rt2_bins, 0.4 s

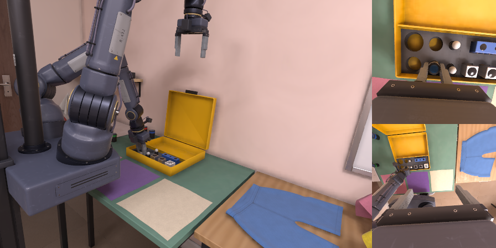R 434 -251 537, 0 0 -100, 0 -100 0, 110. L 447 15 44, 24 0 -97, 0 -100 0, 28. Base. Camera -272 -771 502, 78 57 -27, 60 -79 8

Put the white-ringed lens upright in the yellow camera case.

0 128 128 128 128 128 128 0 129 128 128 128 128 128 154 128 128 128
